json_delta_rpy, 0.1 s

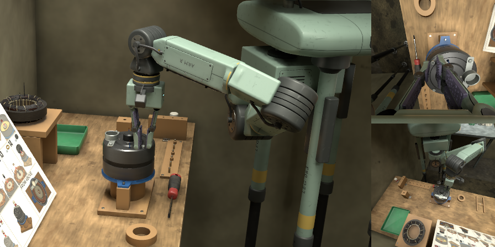R 537 43 181, 0 0 -100, 90 -44 0, 14. Base. Camera 953 1373 768, -34 -87 -36, -94 34 6

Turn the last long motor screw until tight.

{"arm": {"position": {"x": 0.4, "y": -0.3, "z": 0.0}, "rotation": {"roll": 0.0, "pitch": 0.0, "yaw": 3.4}}}
